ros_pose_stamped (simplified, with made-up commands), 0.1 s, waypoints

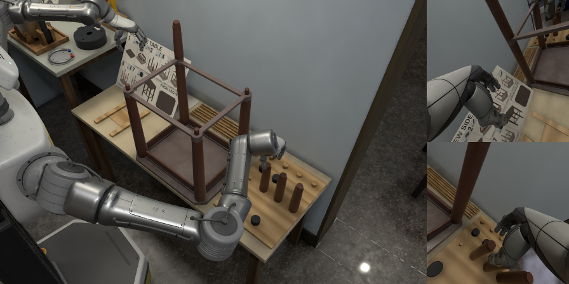R 731 -333 194, 0 0 -100, 96 27 0, 52, tips 13 16 133, 25 85 135, 6 85 136, -12 85 132. L 625 380 353, 0 0 -100, -88 48 0, 65, tips 12 -10 134, 25 -91 135, 7 -91 135, -12 -92 131. Base. Camera 37 -851 1218, 43 52 -74, 76 -65 0
right_pose: {position: {x: 0.7313, y: -0.3330, z: 0.1937}, orientation: {x: -0.602, y: -0.798, z: -0.001, w: 0.001}}
right_gripper: {position: 0.0520}
right_thumb: {thumb_x: 0.0130, thumb_y: 0.0165, thumb_z: 0.1335}
right_index: {index_x: 0.0251, index_y: 0.0847, index_z: 0.1352}
right_middle: {middle_x: 0.0060, middle_y: 0.0847, middle_z: 0.1355}
right_ring: {ring_x: -0.0119, ring_y: 0.0848, ring_z: 0.1316}
left_pose: {position: {x: 0.6252, y: 0.3799, z: 0.3527}, orientation: {x: 0.509, y: -0.861, z: 0.002, w: 0.001}}
left_gripper: {position: 0.0648}
left_thumb: {thumb_x: 0.0120, thumb_y: -0.0103, thumb_z: 0.1338}
left_index: {index_x: 0.0247, index_y: -0.0913, index_z: 0.1354}
left_middle: {middle_x: 0.0065, middle_y: -0.0913, middle_z: 0.1353}
left_ring: {ring_x: -0.0116, ring_y: -0.0922, ring_z: 0.1314}
base: {forward: 0.0000, left: 0.0000, turn_left: 0.000}

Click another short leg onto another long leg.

right_pose: {position: {x: 0.7308, y: -0.3329, z: 0.1749}, orientation: {x: -0.600, y: -0.800, z: 0.002, w: 0.000}}
right_gripper: {position: 0.0428}
right_thumb: {thumb_x: 0.0140, thumb_y: 0.0215, thumb_z: 0.1345}
right_index: {index_x: 0.0251, index_y: 0.0797, index_z: 0.1352}
right_middle: {middle_x: 0.0060, middle_y: 0.0796, middle_z: 0.1355}
right_ring: {ring_x: -0.0109, ring_y: 0.0798, ring_z: 0.1316}
left_pose: {position: {x: 0.6251, y: 0.3796, z: 0.3528}, orientation: {x: 0.506, y: -0.863, z: 0.003, w: 0.001}}
left_gripper: {position: 0.0662}
left_thumb: {thumb_x: 0.0123, thumb_y: -0.0104, thumb_z: 0.1338}
left_index: {index_x: 0.0247, index_y: -0.0915, index_z: 0.1354}
left_middle: {middle_x: 0.0065, middle_y: -0.0914, middle_z: 0.1353}
left_ring: {ring_x: -0.0118, ring_y: -0.0918, ring_z: 0.1314}
